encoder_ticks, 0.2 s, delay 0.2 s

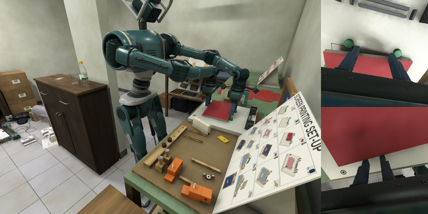R joints 73 -19 -94 60 -104 83 79, 395 178 65, 0 0 -100, 1 -100 0, 24. L joints 76 26 -90 70 -100 80 45, 554 153 69, 1 0 -100, -1 -100 0, 64. Torso joints 473. Base. Camera 649 -723 450, -52 74 -42, 82 57 -1
2882,1836,976,2732,860,2997,2950,24,2918,2344,1025,2846,911,2961,2554,64,473,0,0,2048

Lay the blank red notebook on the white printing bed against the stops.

2867,1831,964,2703,844,2972,2940,24,2900,2338,1020,2832,913,2953,2552,64,473,0,0,2048
